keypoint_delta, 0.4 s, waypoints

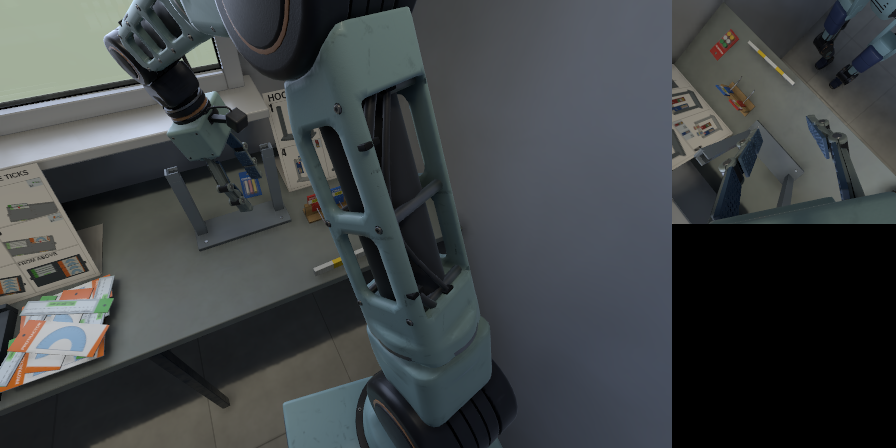R -177 445 463, 27 96 7, -8 10 -99, 75. Base. Camera 731, 0 77 63, 100 0 0

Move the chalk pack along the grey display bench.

R475546529466490531550492543
